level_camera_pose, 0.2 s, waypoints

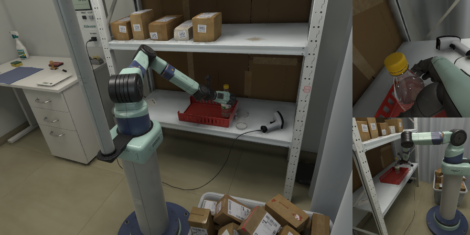R 241 770 1472, 28 60 75, 94 -2 -34, 91, tips 15 -6 124, 21 100 125, 4 100 125, -13 100 122, -28 97 105. Camera 1396, -5 52 86, 99 10 0
R560693618528560575594498466091t500500500i500500500m500500500r500500500l500500500

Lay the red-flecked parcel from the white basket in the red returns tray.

R558691610528561574594498466091t500499500
